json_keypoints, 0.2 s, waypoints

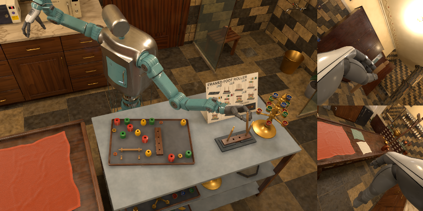R 445 -363 1315, 0 0 -100, 100 0 0, 96, tips 15 -12 123, 21 106 124, 4 106 125. L 99 927 1244, 54 82 18, 84 -50 -22, 7, tips 15 -36 125, 24 -58 125, 7 -58 126. Base. Camera 1091 1070 2281, -54 -38 -75, -64 77 7
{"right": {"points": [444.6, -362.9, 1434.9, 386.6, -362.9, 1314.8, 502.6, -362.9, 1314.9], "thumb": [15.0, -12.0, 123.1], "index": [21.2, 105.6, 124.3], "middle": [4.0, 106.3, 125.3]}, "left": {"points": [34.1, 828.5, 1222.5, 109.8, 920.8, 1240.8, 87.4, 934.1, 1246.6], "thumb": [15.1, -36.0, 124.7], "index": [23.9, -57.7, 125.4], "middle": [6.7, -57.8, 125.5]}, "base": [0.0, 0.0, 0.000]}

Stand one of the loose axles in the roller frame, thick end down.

{"right": {"points": [444.7, -363.0, 1434.8, 386.7, -363.0, 1314.8, 502.7, -363.0, 1314.8]}, "left": {"points": [-4.6, 826.0, 1186.0, 57.3, 927.8, 1203.8, 39.4, 936.1, 1207.1], "thumb": [17.0, -51.7, 119.5], "index": [22.9, -50.2, 123.4], "middle": [6.0, -50.3, 122.3]}, "base": [-0.1, 0.0, 0.000]}
